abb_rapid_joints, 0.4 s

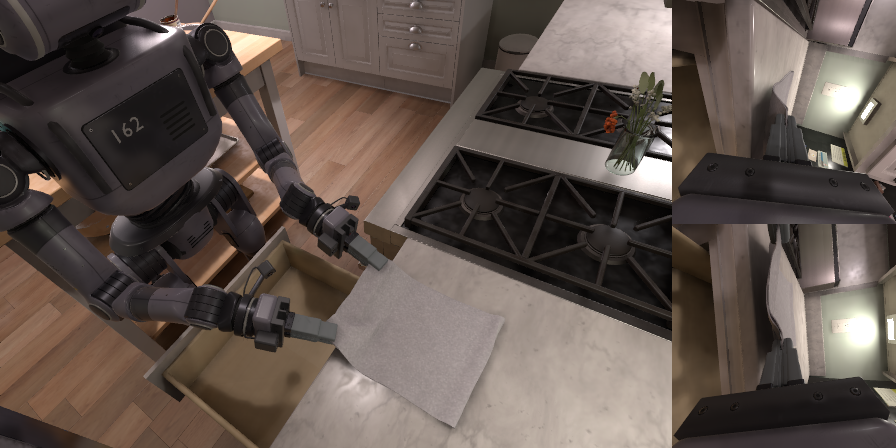R joints 17 2 -13 96 -158 38 -104, 608 -112 957, 88 39 -26, 24 10 97, 3. L joints 24 -1 -34 90 -29 -44 -48, 612 49 962, 96 -13 -24, 24 -2 97, 3. Torso joints 419. Camera 833 -293 1537, -45 50 -74, 83 55 -13
T_ROB_R: MoveAbsJ [17.5,2.4,-13.0,95.7,-157.8,38.1,-104.4], vmax, fine, tool0;
T_ROB_R: g_MoveTo 2.5;
T_ROB_L: MoveAbsJ [23.8,-0.7,-33.8,89.7,-28.9,-43.7,-48.5], vmax, fine, tool0;
T_ROB_L: g_MoveTo 3.0;
Set_torso [418.9];

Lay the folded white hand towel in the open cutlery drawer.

T_ROB_R: MoveAbsJ [20.1,2.1,-12.7,96.0,-158.9,42.8,-103.2], vmax, fine, tool0;
T_ROB_R: g_MoveTo 0.0;
T_ROB_L: MoveAbsJ [26.8,0.1,-34.1,90.5,-22.4,-47.9,-52.4], vmax, fine, tool0;
T_ROB_L: g_MoveTo 0.5;
